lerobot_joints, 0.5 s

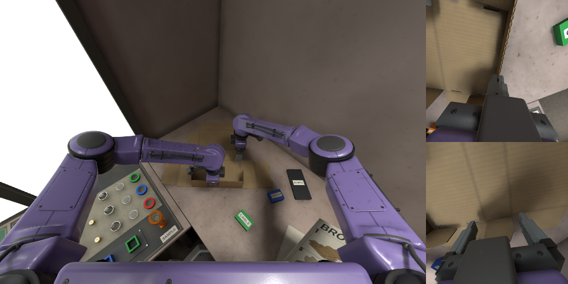R joints 81 16 68 56 -61 -77 -27, 604 -129 44, 0 0 -100, 100 -2 0, 94. L joints 84 17 69 96 -76 -81 13, 422 -1 62, -1 -1 -100, -100 3 0, 2. Torso joints 785. Base. Head 0 52. Camera 123 0 734, 62 0 -79, 0 -100 0
{"right_j1.pos": 81.5, "right_j2.pos": 16.3, "right_j3.pos": 68.3, "right_j4.pos": 55.8, "right_j5.pos": -61.3, "right_j6.pos": -77.4, "right_j7.pos": -27.2, "right_grip.pos": 100, "left_j1.pos": 83.6, "left_j2.pos": 16.6, "left_j3.pos": 69.3, "left_j4.pos": 95.7, "left_j5.pos": -75.5, "left_j6.pos": -80.5, "left_j7.pos": 13.2, "left_grip.pos": 3, "t1.pos": 785.1, "forward.pos": 0.0, "left.pos": 0.0, "turn_left.pos": 0.0, "pan.pos": 0.1, "tilt.pos": 52.0}

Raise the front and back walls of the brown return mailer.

{"right_j1.pos": 85.2, "right_j2.pos": 24.0, "right_j3.pos": 67.2, "right_j4.pos": 69.6, "right_j5.pos": -63.6, "right_j6.pos": -77.2, "right_j7.pos": -21.4, "right_grip.pos": 100, "left_j1.pos": 82.8, "left_j2.pos": 16.0, "left_j3.pos": 68.8, "left_j4.pos": 94.5, "left_j5.pos": -76.2, "left_j6.pos": -80.2, "left_j7.pos": 13.0, "left_grip.pos": 0, "t1.pos": 786.0, "forward.pos": 0.1, "left.pos": 0.0, "turn_left.pos": 0.0, "pan.pos": 0.1, "tilt.pos": 51.9}
